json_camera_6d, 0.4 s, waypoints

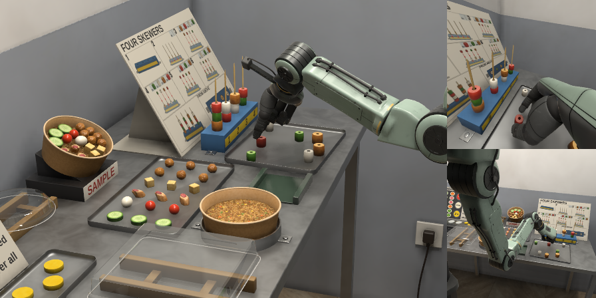R 90 -49 1751, -38 79 48, 34 -36 87, 15, tips 20 32 148, 20 81 150, 8 52 89, -13 48 79. Base. Camera 672, -2 -93 -38
{"arm": {"position": [0.090, -0.049, 1.751], "rotation": [-0.861, -0.490, 0.137, 0.341, -0.358, 0.869], "gripper": 0.015, "thumb": [0.020, 0.032, 0.148], "index": [0.020, 0.081, 0.150], "middle": [0.008, 0.052, 0.089], "ring": [-0.013, 0.048, 0.079]}, "base": [0.000, 0.000, 0.000]}

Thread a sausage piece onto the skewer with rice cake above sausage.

{"arm": {"position": [0.094, -0.032, 1.769], "rotation": [-0.861, -0.490, 0.137, 0.342, -0.357, 0.869], "gripper": 0.016, "thumb": [0.020, 0.032, 0.148], "index": [0.020, 0.080, 0.150], "middle": [0.008, 0.052, 0.089], "ring": [-0.013, 0.048, 0.079]}, "base": [0.000, 0.000, 0.000]}
